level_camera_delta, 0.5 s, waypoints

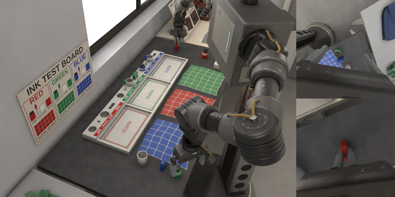R 217 1033 1830, 0 100 0, 87 0 -49, 13. L 146 853 615, 0 100 0, -91 0 -43, 110. Base. Camera 1075, 0 65 76, 100 0 0

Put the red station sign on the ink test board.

R490440470500499500496 L500501500 B500500500
